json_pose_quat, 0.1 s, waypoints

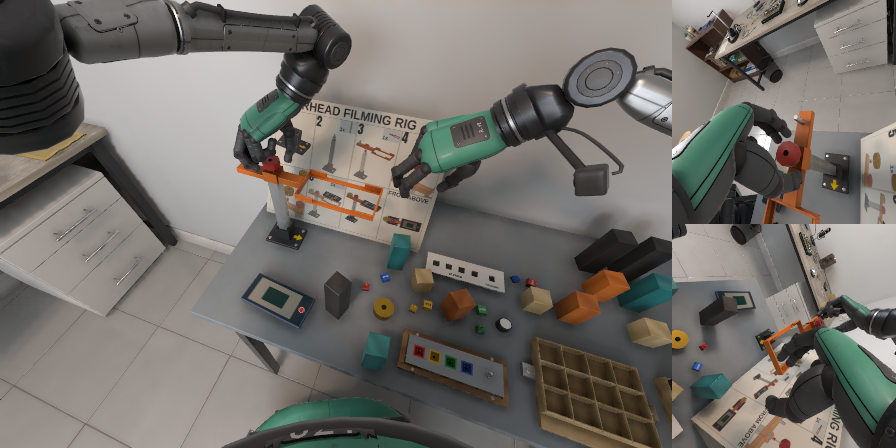R 425 -181 264, 33 3 -94, -1 100 3, 48, tips 15 16 124, 23 78 126, 6 79 125, -10 40 66, -21 40 59. L 543 77 245, 1 0 -100, 19 -98 0, 46, tips 15 -16 124, 24 -77 126, 6 -78 125, -10 -40 66, -21 -39 59. Base. Head -5 46. Camera 115 -7 565, 63 -6 -78, -9 -100 1
{"right": {"position": [0.425, -0.181, 0.264], "rotation": [0.169, -0.001, 0.985, 0.017], "gripper": 0.048, "thumb": [0.015, 0.016, 0.124], "index": [0.023, 0.078, 0.126], "middle": [0.006, 0.079, 0.125], "ring": [-0.010, 0.040, 0.066], "little": [-0.021, 0.040, 0.059]}, "left": {"position": [0.543, 0.077, 0.245], "rotation": [0.000, -0.995, -0.098, -0.004], "gripper": 0.046, "thumb": [0.015, -0.016, 0.124], "index": [0.024, -0.077, 0.126], "middle": [0.006, -0.078, 0.125], "ring": [-0.010, -0.040, 0.066], "little": [-0.021, -0.039, 0.059]}, "base": [0.000, 0.000, 0.000], "head": [-0.089, 0.804]}

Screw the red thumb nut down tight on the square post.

{"right": {"gripper": 0.047, "thumb": [0.015, 0.015, 0.124], "ring": [-0.010, 0.040, 0.065]}, "left": {"position": [0.543, 0.077, 0.243], "rotation": [0.001, -0.954, -0.299, 0.001], "gripper": 0.030, "thumb": [0.015, -0.025, 0.124], "index": [0.024, -0.072, 0.125], "middle": [0.006, -0.069, 0.125], "ring": [-0.010, -0.040, 0.065]}, "head": [-0.086, 0.800]}
